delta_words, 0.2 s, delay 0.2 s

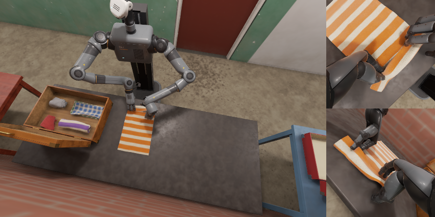R -222 1216 540, 2 99 -13, 10 -13 -99, 60, tips 17 8 123, 27 85 124, 6 85 124, -16 85 121. L -83 1211 491, 10 72 69, 32 -68 66, 0, tips 16 -40 124, 24 -51 125, 6 -52 126, -13 -48 121. Base. Camera 1999, 2 92 39, 100 -3 0

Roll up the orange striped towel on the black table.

Rt500500500i500500500m500500500r500500500 L up 6 near 2 open 26t501520500i502479500m500482499r498474500 B500500500
